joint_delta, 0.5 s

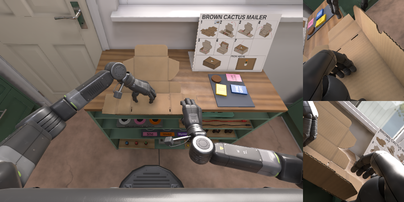R joints 24 47 -78 126 -41 -76 92, 388 -147 836, 58 0 -82, 82 -1 58, 60, tips 15 10 125, 21 84 126, 4 84 125, -12 85 122, -27 86 110. L joints 48 23 -56 78 78 -69 -54, 469 40 807, 1 0 -100, 1 100 0, 57, tips 15 -11 124, 21 -82 125, 4 -84 125, -13 -85 122, -28 -87 109. Torso joints 320. Base. Head 0 55. Camera 71 -1 1399, 56 0 -83, 0 -100 0

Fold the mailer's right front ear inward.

R545490532492615513452499t500500500i500500500m500500500r500500500l500501499 L493499497490497506491501t500500501i500499501m500500500r500500500l500500500 B500500500
